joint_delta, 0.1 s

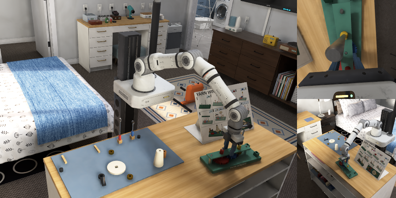R joints -7 61 61 0 57 -73, 757 82 932, 0 0 -100, 98 -18 0, 39. Torso joints 594. Base. Camera 1436 -959 1811, -71 52 -47, 56 83 8

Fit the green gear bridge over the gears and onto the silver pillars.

R499504501500495501461 B500500500
